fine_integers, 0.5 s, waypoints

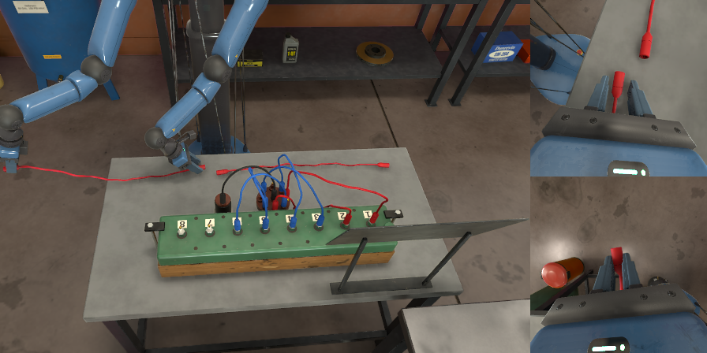R 538 -609 957, 8 -33 -94, -97 -23 0, 18. L 417 -22 824, -14 55 -83, 97 25 0, 36. Base. Camera 1398 158 2038, -61 5 -79, 2 100 5
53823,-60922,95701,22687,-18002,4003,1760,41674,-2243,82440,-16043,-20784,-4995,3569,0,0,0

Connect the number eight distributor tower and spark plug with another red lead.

53804,-60890,95729,22690,-18006,3997,0,41629,-2188,81986,-15951,-20770,-5027,0,-2,5,0
